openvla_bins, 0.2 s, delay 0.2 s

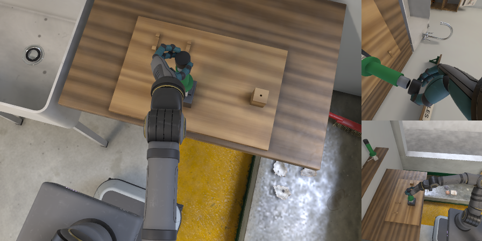R 2 -135 731, 58 -44 68, -71 -68 17, 28, tips 12 18 104, 20 59 105, 5 59 105. Base. Camera 961, 0 -23 -97

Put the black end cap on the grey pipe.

128 129 134 130 126 129 42 128 128 128 128 128 128 128 128 128 128 128 128
